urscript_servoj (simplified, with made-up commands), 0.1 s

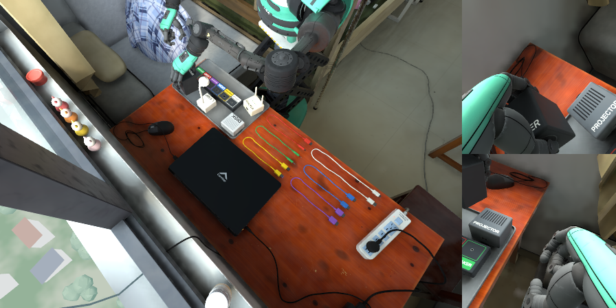R joints 27 80 -25 123 82 -47 27, 464 -225 107, -9 36 -93, 97 25 1, 15, tips 17 26 106, 17 68 108, 6 44 74, -10 40 66, -21 39 60. L joints 101 29 -96 107 52 -76 80, 530 0 125, 2 0 -100, -100 8 -2, 59, tips 16 -9 125, 21 -84 125, 4 -82 125, -12 -81 122, -27 -84 110. Torso joints 211. Base. Camera 695 702 878, -18 -37 -91, -86 51 -3
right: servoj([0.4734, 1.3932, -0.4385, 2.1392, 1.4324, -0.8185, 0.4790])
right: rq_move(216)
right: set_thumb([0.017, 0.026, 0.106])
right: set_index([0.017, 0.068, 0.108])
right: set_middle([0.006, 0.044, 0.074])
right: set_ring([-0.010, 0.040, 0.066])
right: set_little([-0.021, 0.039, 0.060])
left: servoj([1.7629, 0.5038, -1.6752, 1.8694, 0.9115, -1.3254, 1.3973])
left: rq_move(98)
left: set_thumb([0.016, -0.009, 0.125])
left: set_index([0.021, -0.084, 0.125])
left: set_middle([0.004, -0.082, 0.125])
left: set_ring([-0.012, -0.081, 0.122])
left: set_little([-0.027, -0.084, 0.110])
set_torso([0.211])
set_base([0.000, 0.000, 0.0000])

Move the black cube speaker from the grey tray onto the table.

right: servoj([0.4727, 1.3943, -0.4386, 2.1398, 1.4321, -0.8174, 0.4793])
right: rq_move(217)
right: set_ring([-0.010, 0.040, 0.065])
left: servoj([1.7629, 0.5459, -1.6581, 1.8505, 0.9588, -1.2100, 1.2031])
left: rq_move(137)
left: set_thumb([0.019, -0.068, 0.102])
left: set_index([0.020, -0.048, 0.116])
left: set_middle([0.004, -0.063, 0.120])
left: set_ring([-0.012, -0.071, 0.121])
set_base([0.000, 0.000, -0.0001])
